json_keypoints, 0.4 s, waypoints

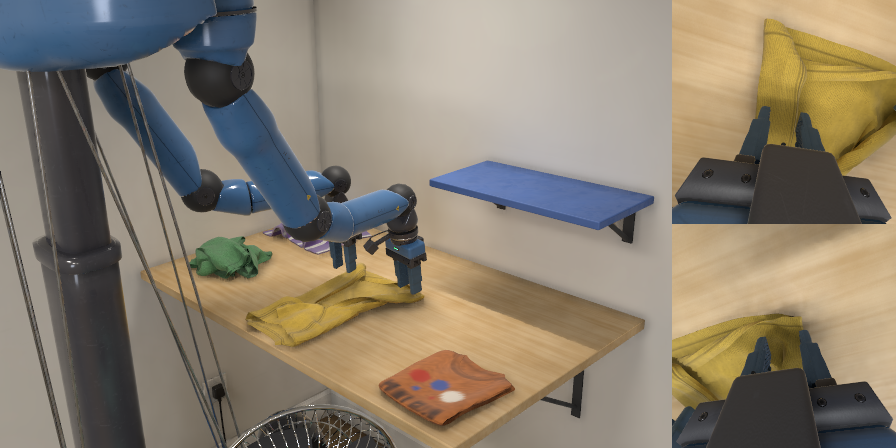R 612 -140 39, 13 0 -99, -14 -99 -1, 38. L 556 30 59, 9 0 -100, 10 -100 1, 34. Base. Camera -616 -1298 815, 61 71 -34, 75 -66 -4
{"right": {"points": [595.6, -139.5, 158.1, 615.7, -111.5, 39.6, 607.8, -168.5, 38.7]}, "left": {"points": [545.7, 30.0, 178.4, 558.9, 3.4, 59.0, 553.6, 57.1, 58.7]}, "base": [0.0, 0.0, 0.000]}

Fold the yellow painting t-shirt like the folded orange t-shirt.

{"right": {"points": [595.6, -139.5, 154.8, 615.9, -111.4, 36.3, 608.0, -168.5, 35.4]}, "left": {"points": [551.2, 21.3, 170.0, 567.3, -6.0, 51.2, 559.7, 47.4, 50.2]}}
